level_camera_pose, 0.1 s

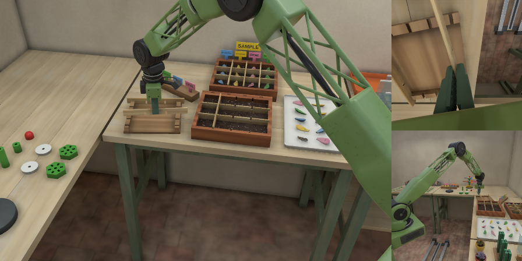R -136 756 1107, 0 100 0, 8 0 -100, 4. Base. Camera 831, 0 60 80, 100 -1 0
R466689527500600500508500400004 B500500500

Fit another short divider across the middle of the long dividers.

R478686529500600500529500404000
